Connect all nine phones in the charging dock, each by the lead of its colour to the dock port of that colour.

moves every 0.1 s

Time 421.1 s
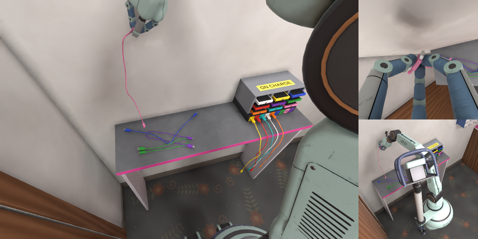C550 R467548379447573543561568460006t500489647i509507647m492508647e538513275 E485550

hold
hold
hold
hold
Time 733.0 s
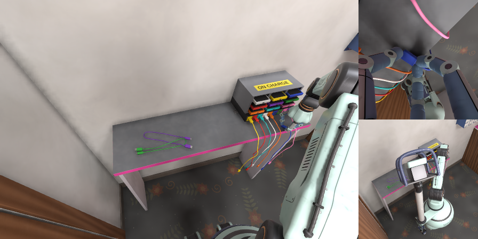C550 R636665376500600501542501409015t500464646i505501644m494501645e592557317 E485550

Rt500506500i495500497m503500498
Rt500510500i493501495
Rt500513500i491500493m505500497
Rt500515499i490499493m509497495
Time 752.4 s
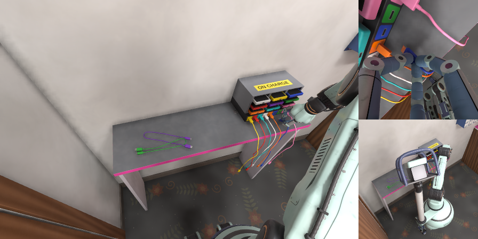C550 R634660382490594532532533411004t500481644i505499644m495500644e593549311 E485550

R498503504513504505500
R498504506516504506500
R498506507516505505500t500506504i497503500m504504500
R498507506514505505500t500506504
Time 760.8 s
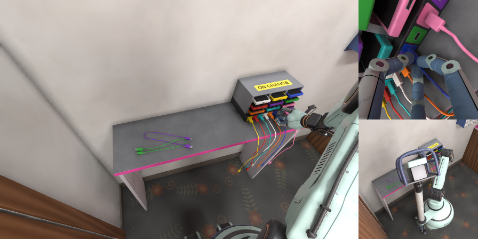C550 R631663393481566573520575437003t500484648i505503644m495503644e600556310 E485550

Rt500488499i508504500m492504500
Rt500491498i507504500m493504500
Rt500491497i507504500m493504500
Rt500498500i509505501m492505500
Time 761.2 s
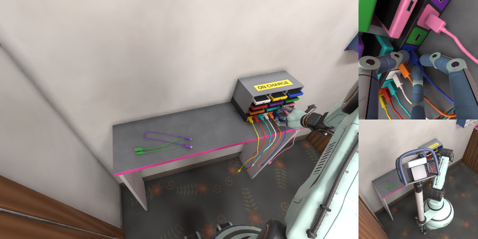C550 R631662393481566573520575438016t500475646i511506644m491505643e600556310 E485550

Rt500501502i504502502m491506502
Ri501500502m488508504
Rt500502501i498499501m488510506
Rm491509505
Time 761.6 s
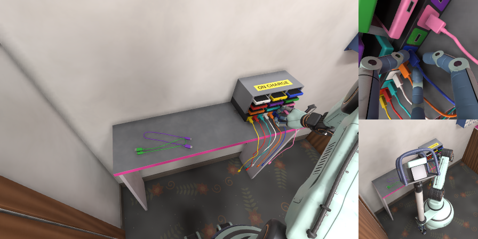C550 R631662393481566573520575438025t500476648i515508646m483510646e600556310 E485550

Rt500502500m500501502
Rm505497500
Rt500502499i500500501m505496499
hold
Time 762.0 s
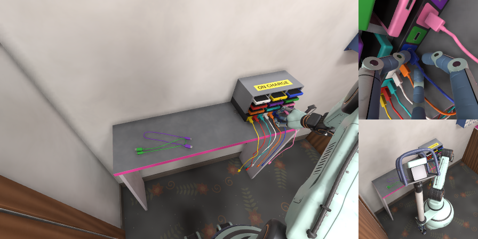C550 R631662393481566573520575437022t500478647i514507646m485510647e600556310 E485550

Rt500501499
Rm501498500
hold
R500495494
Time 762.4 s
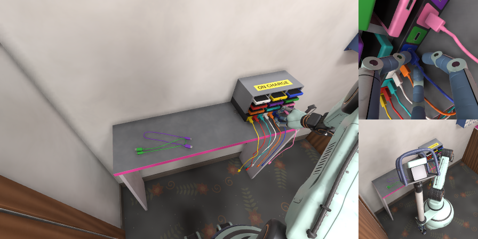C550 R631662393481566573520575438019t500479646i514508647m486508647e600556310 E485550

R500488486
R488485481499498500500
R471487480497495499500
R455492483495492498500
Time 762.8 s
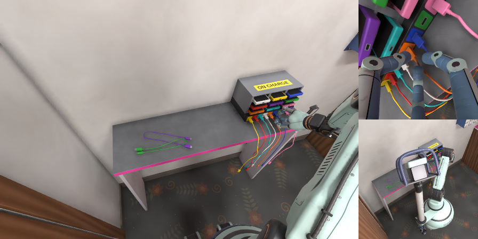C550 R625657385480567571523574437019t500479646i514508647m487508647e596547307 E485550

R445495486494490498500
R442497487493489498500
R441498488492488498500
R441499488492487497500
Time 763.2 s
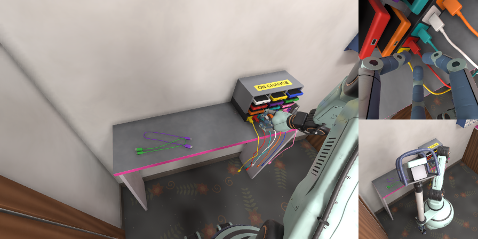C550 R600656379472575561536567435019t500479646i514508647m487508647e584538306 E485550

R441499489492487497500
R441498489492486496500
R441498488492485495500
R442499488493485495500
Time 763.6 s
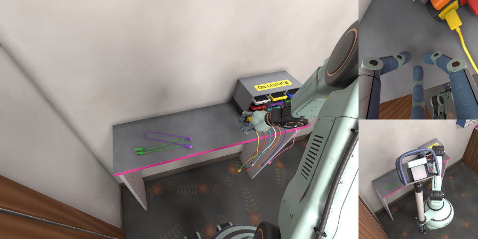C550 R574655373467583545553556437019t500479646i514508647m487508647e570531305 E485550

R441499489493485495500
R441498489493485494500
R441498489493484493500
R441499489493484493500
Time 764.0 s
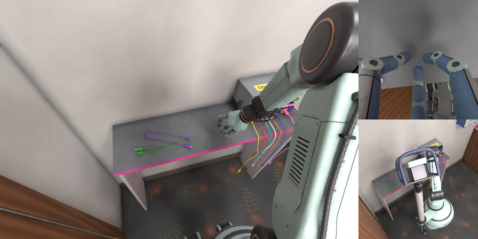C550 R548655368467590528572543446019t500479646i514508647m487508647e556527303 E485550

R441498489494485493500
R441499489495485492500
R441499489495485492500
R440498489495485492500
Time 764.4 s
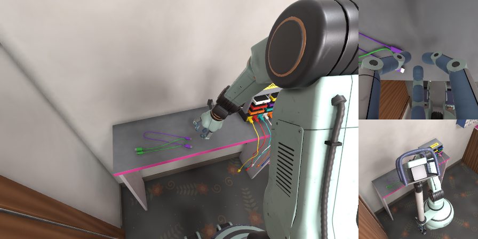C550 R522655362474596514587530461019t500479646i514508647m487508647e542526302 E485550

R440498488496485492500
R441499488497486492500
R441499488497487492500
R441499488497487493500
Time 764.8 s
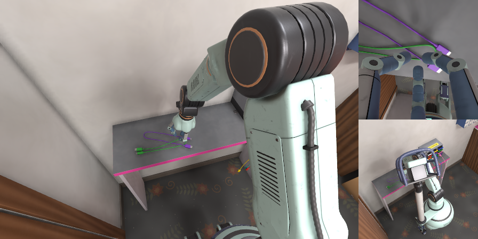C550 R495654356485599504597516480019t500479646i514508647m487508647e528528301 E485550

R441500489498487493500
R440500488499488493500
R441500488499490494500
R446502489499491495500
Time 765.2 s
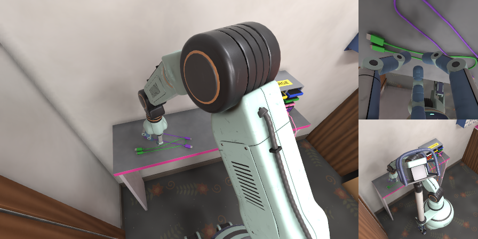C550 R469654351496600500600504497019t500479646i514508647m487508647e513534301 E485550

R453505491500493496500
R466510493500495498500
R481516496
R493514499500499500500
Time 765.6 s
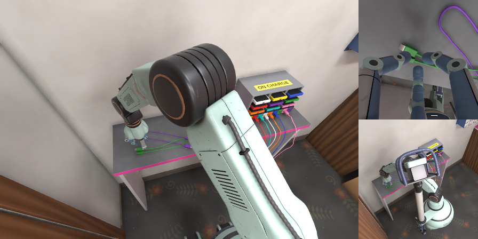C550 R454658348500600500600500505019t500479646i514508647m487507647e503542301 E485550

hold
hold
R500500500t500495500
Rt500489500
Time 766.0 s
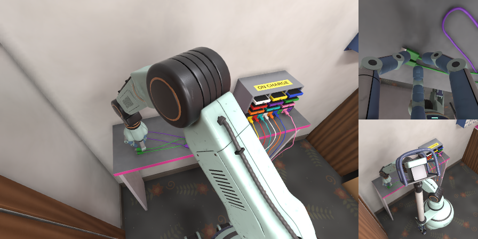C550 R454660348500600500600500505021t500476646i514508647m487507647e502543302 E485550

hold
hold
hold
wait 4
R501505499500498507500
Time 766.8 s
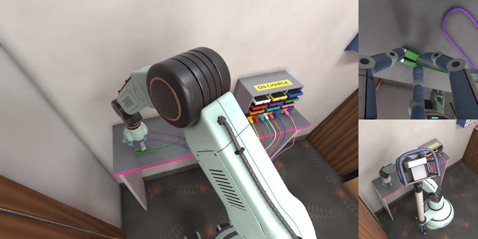C550 R454660348500600500600500505026t500468646i514508647m487507647e502543302 E485550

R503510498499497513500
R504510499499498513500
R502508500499499510500
R501506501500500506500
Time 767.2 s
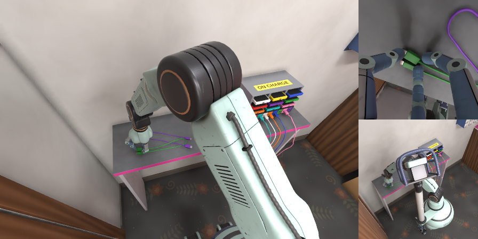C550 R454664347483599498598517509025t500468646i514508647m488507646e506541304 E485550

R500505500m499501500
R500504498m496503501
R500503496m493505503
R501503496m490507505
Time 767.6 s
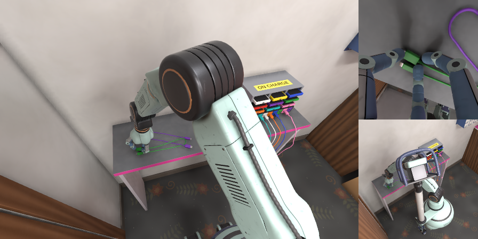C550 R454665347481598499598519509024t500468646i514507647m489506645e507541304 E485550

R501502496i499500500m487508506
R500502497500500499500i499502500m493504503
R499502499500500497500m494503503
R499502500500500495500m495502503
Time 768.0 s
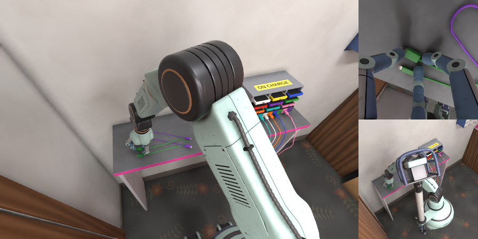C550 R454665346483598499598517509027t500468646i513508646m486509647e506541303 E485550

R499501501500500494500i500499500m495501503
R498502501500500493500m497501502
R498502500500500492500m498501501
R499502500501500491500m500500501
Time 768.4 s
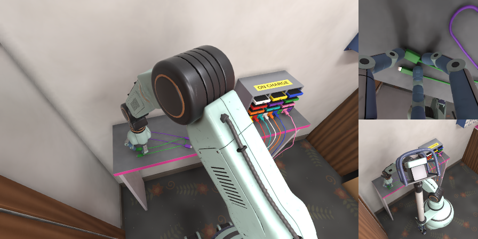C550 R454665346492600499599508509027t500468646i513508646m485508648e503543303 E485550

R499502500501500492500m501500499
R500502500501500495500t500502500m503500498
Rt500503500m504500497
Rt500503501m502500499
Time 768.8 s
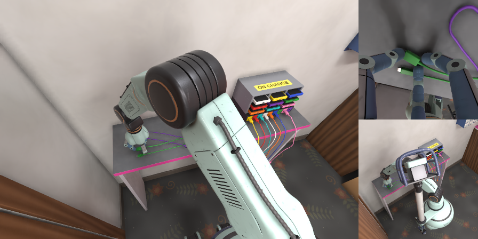C550 R454665346499600500600501509025t500468646i513507646m488508646e501544303 E485550

Rt500504500m499500500
Rt500502500i491495497m510494497
Ri489494496
Ri485491494m511493496
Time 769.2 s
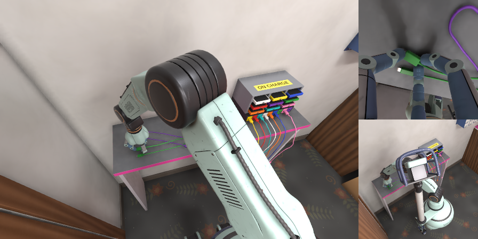C550 R454665346499600500600501509020t500468647i509506646m492506646e501544303 E485550

Rt500501499i485490492m514490493
R499502500i484489490m515489491
Rt500504498i482488487m516488489
Rt500507498i481489485m518489487
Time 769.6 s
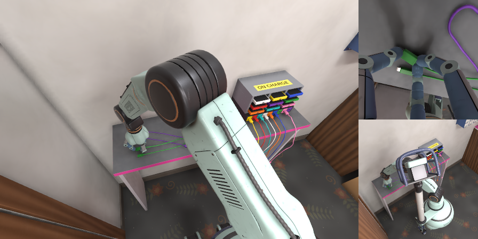C550 R454665347499600500600501509016t500464647i506501645m495501645e501544303 E485550

Rt500512498i480491485m519490485
hold
Rt500506499i497501498m504502498
Rt500510498m503502498
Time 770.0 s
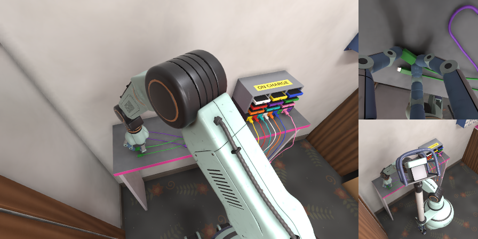C550 R454665347499600500600501509016t500464647i506501645m495501644e501544303 E485550

Rt500514497i495501497m505502497
Rt500517497i491499495m508500495
Rt500517496i488496493m511497493
R501500500i488493492m511493492
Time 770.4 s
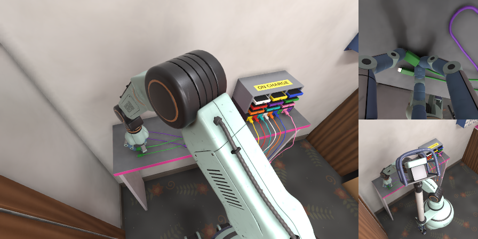C550 R454665347499600500600501509016t500469647i506507645m494507645e501544303 E485550

R501497500i490490492m510490492
R500495500t500512495i491488492m508488493
R499495500t500507495i492487492m508488493
R497494500t500500497
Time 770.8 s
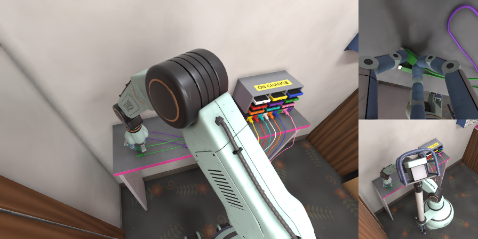C550 R454663346500600500600500509010t500472646i506501643m495501643e501543302 E485550

R497493500
R497492500
R496492500
R497495500
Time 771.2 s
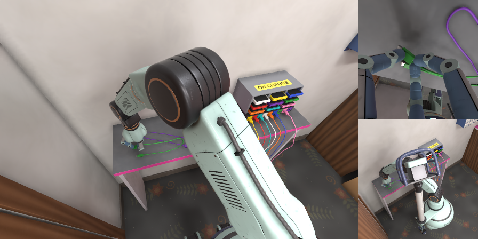C550 R452660346500600500600500509014t500468645i506497642m495497642e501542301 E485550

hold
hold
R500500500t500503502i495506500m504506501
Rt500507503i493508500m506508501
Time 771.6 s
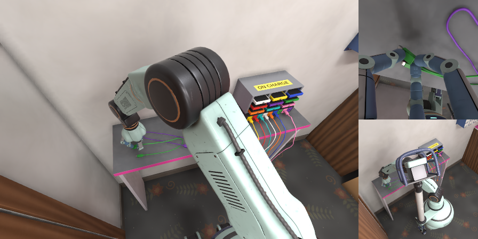C550 R452659346500600500600500509011t500470646i506500644m495500644e501542301 E485550

Ri491507499m507508500
Rt500504501i487504496m510506497
Rt500502500i485501493m512501494
Ri490496494m508497495
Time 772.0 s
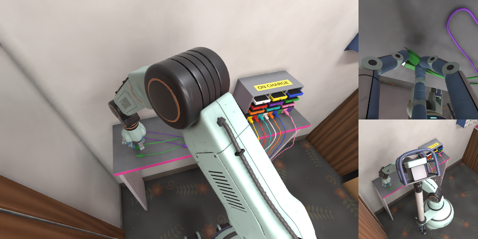C550 R452659346500600500600500509012t500476648i506507646m495507646e501542301 E485550

Ri494494495m505495496
Ri496495496m504495496
Ri495495496m505495496
Ri492494494m508494495
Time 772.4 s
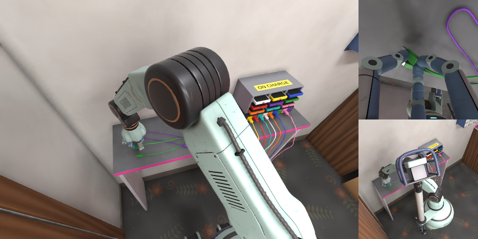C550 R452659346500600500600500509009t500475648i506503645m494503644e501542301 E485550

Rt500501500i489493492m510493493
Ri488494492m511494493
Ri487497492m513496492
Rt500513498i493500497m508499496
